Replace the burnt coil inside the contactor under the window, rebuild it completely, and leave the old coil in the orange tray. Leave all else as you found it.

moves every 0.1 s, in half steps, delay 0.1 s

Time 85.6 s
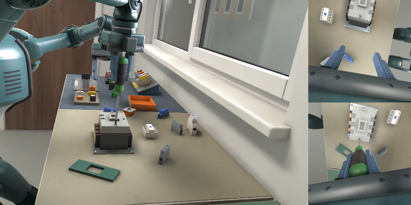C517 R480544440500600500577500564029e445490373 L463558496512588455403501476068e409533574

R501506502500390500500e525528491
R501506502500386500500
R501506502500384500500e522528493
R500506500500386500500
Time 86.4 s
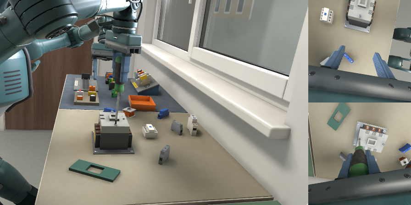C517 R480544441500600500428500569029e454501370 L463558496512588455403501476068e409533574

R500506500500384500500
R500506500500386500500
R500506500500386500500e515524502
R500506500500384500500
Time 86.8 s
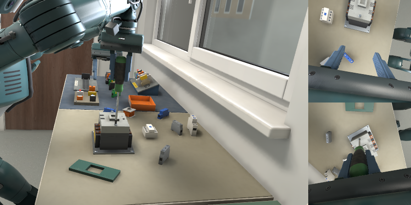C517 R480544441500600500401500490029e458507370 L463558496512588455403501476068e409533574

R500506500500384500500
R500506500500386500500e507512500
R500506500500386500500e499500498
R500506500500384500500e501504497
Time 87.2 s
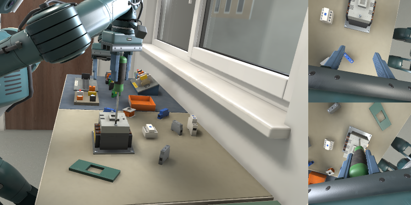C517 R480544441500600500443500418029e460511371 L463558496512588455403501476068e409533574

R500506500500384500500e502502499
R500506500500386500500e500502496
R500506500500386500500e499500498
R500504500500392500500
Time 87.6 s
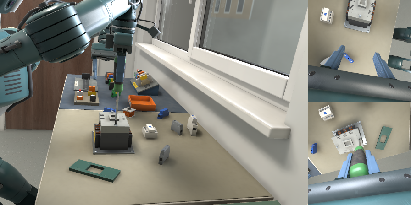C517 R480544441500600500526500403029e460511371 L463558496512588455403501476068e409533574

R500496500500432500500e503504501
R500490500500484500500
R500488500500544500500
R500496500500590500500e488480500
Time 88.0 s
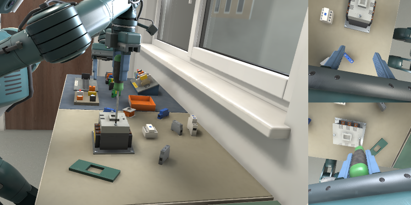C517 R480543441500600500556500417029e460511371 L463558496512588455403501476068e409533574

R500500500500608500500
R498498501500612500500e485474498
R499498503500614500500
R501500502500612500500e484474501
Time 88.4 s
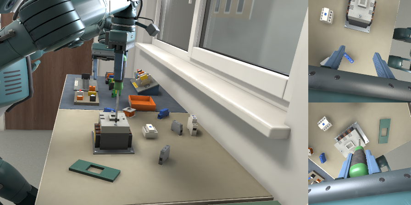C517 R480543441500600500477500403029e457506371 L463558496512588455403501476068e409533574

R501500502501612502500
R500498500501614502500e481474503
R500500500498614501500
R500500500500612500500e480472506
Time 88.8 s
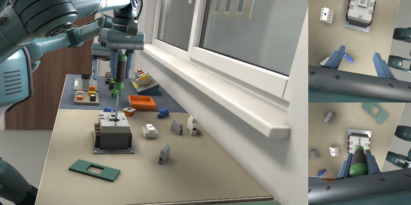C517 R480543441500600500411500454029e454501371 L463558496512588455403501476068e409533574

R502500499500612500500
R500498500500614500500
R501500502500614500500
R500500500501612502500e481478507
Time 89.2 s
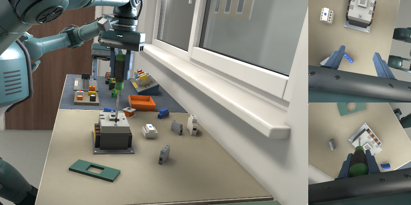C517 R480543441500600500408500538029e450495372 L463558496512588455403501476068e409533574

R501500497501612502500
R501498497498614501500e476472511
R502500499498614501500e484480508
R500500500500614500500e492492503
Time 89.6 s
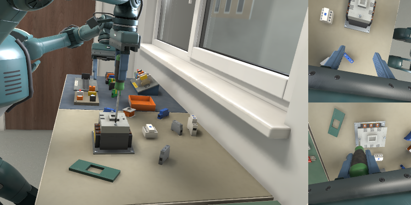C517 R480543441500600500469500595029e445490374 L463558496512588455403501476068e409533574

R499500498500612500500e496498500
R499498498500612500500e499500498
R500500500500614500500e501500497
R501500497501606502500e505504497
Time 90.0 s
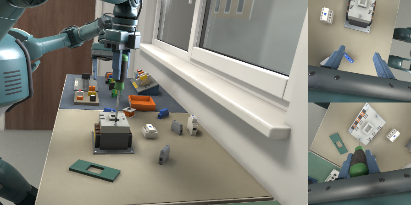C517 R480543440500600500552500585029e444489374 L463558496512588455403501476068e409533574

R501500497500566500500
R500500500500522500500
hold
R500500500500500500500
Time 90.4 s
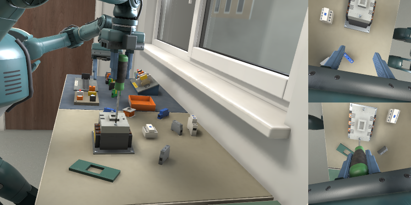C517 R480543440500600500581500558029e444489374 L463558496512588455403501476068e409533574

hold
R500500500
R500506500
R500514500500492500500
R500512500500452500500
R501506502500410500500
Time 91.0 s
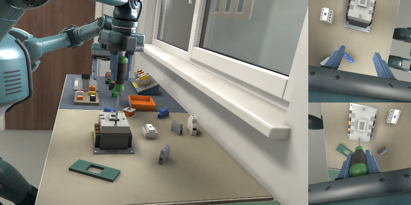C517 R480544440500600500580500560029e445490373 L463558496512588455403501476068e409533574

R501506502500390500500
R501506502500386500500e525530491
R500506500500386500500
R500506500500386500500e521528496
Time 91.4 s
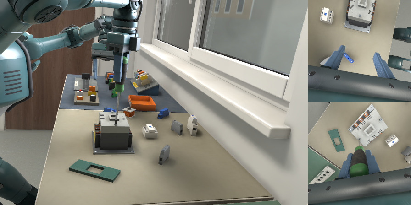C517 R480544441500600500517500599029e450496371 L463558496512588455403501476068e409533574

R500506500500384500500
R501506502500384500500e521528499
R500506500500386500500
R500506500500386500500
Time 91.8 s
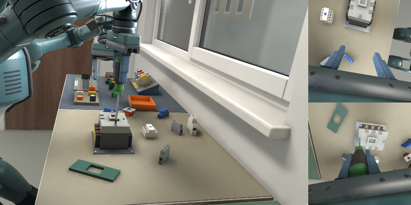C517 R480544441500600500436500577029e454502370 L463558496512588455403501476068e409533574

R500506500500384500500e517526501
R500506500500384500500
R500506500500386500500e515524502
R500506500500386500500
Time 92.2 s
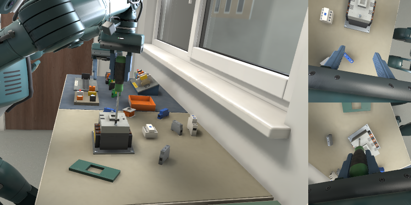C517 R480544441500600500400500500029e458507370 L463558496512588455403501476068e409533574

R500506500500384500500e511520502
R500506500500384500500e503504501
R500506500500386500500
R500506500499386498500e500500500
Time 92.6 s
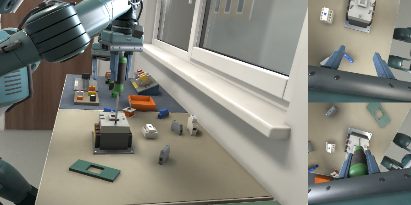C517 R480544441500600500435500424029e460510371 L463558496512588455403501476068e409533574

R500506500500384500500e497498499
R500506500500384500500e499500498
R502506499500386500500e502502499
R502504499500394500500
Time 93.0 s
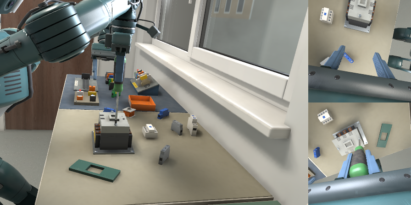C517 R480544441500600500516500401029e460510371 L463558496512588455403501476068e409533574

R500496500500434500500
R501490502500484500500
R501490502500542500500e480466498
R500494500500590500500e472454497
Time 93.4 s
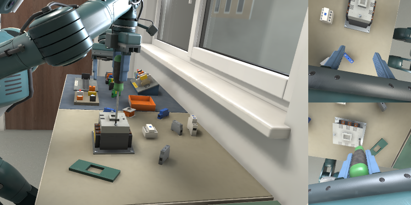C517 R480543441500600500560500420029e461512371 L463558496512588455403501476068e409533574

R498496501500610500500
R498500501500612500500e483474499
R500500500500612500500
R500498500500612500500e482472502
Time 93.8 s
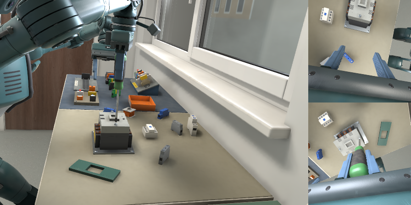C517 R480543441500600500488500401029e456504371 L463558496512588455403501476068e409533574

R500500500500612500500
R500500500500614500500e482474505
R500500500501614502500
R501498502501614502500
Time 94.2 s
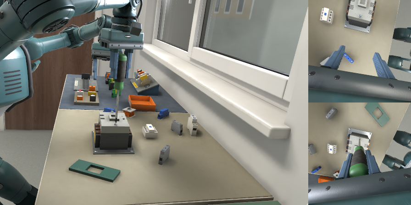C517 R480543441500600500417500445029e452498371 L463558496512588455403501476068e409533574

R501500502498612501500
R500500500498612501500e478474509
R502500499500614500500
R502498499500614500500e475470509
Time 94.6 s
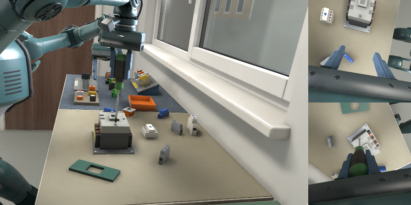C517 R480543441500600500404500527029e448493373 L463558496512588455403501476068e409533574

R500500500500612500500
R500500500500612500500e489488505
R501500497501612502500e499502498
R501500497501614502500e502504496
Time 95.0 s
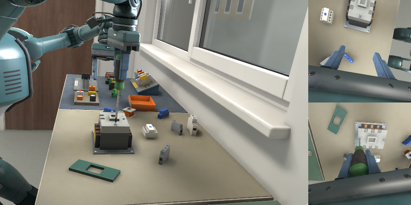C517 R480543441500600500459500591029e444489374 L463558496512588455403501476068e409533574

R499500498500614500500e500498500
R500500500498614501500e502500499
R500498500500612500500e500500500
R501500497500606500500e501504497
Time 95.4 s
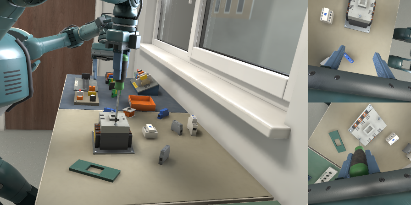C517 R480543440500600500543500590029e444489374 L463558496512588455403501476068e409532574

R499500498500566500500
R500500500500522500500
hold
hold
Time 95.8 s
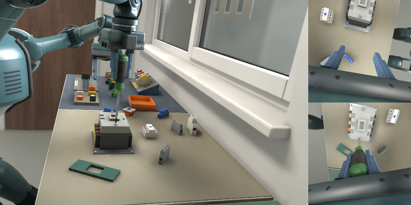C517 R480543440500600500581500558029e444489374 L463558496512588455403501476068e409533574

R500508500
R498514501500492500500
R500510500500452500500
R501506502500410500500
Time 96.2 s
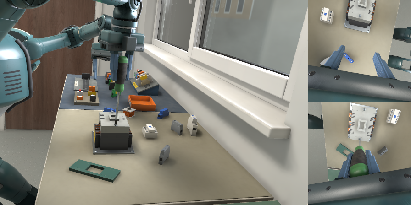C517 R480544440500600500580500560029e444489374 L463558496512588455403501476068e409533574

R501506502501390502500e527530490
R501506502501386502500
R499506503500386500500e523528492
R499506503500384500500
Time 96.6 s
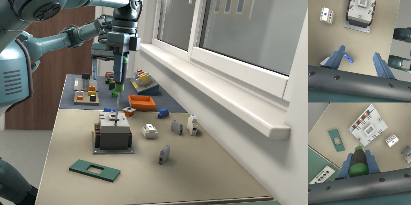C517 R480544441500600500517500599029e450495372 L463558496512588455403501476068e409533574

R499506503501384502500e520530494
R500506500501386502500
R498506501501386502500e518528495
R498506501501384502500
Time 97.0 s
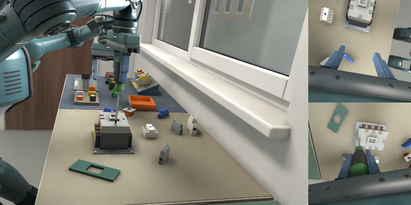C517 R480544441500600500436501577029e454501371 L463558496512588455403501476068e409533574

R498506501500384500500e518526498
R498506501501384502500
R500506500501386502500
R500506500500386500500e514524500
